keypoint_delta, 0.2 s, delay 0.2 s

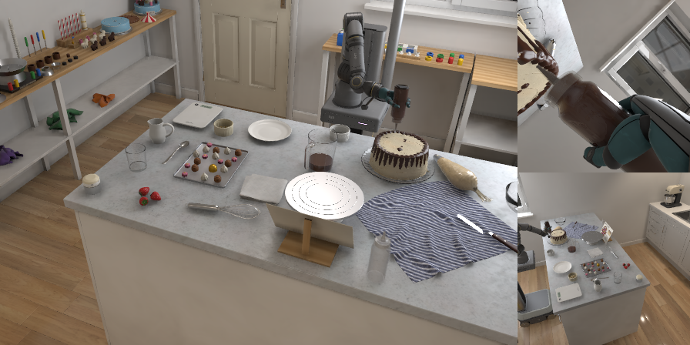R 587 918 1814, 28 4 -96, 96 0 28, 32, tips 13 17 104, 18 66 105, 4 57 105. Base. Camera 1162, 1 57 82, 100 -1 0

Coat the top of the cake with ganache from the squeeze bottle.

R563497433515501504485500495t500507499i500497500m500499500 B500500500
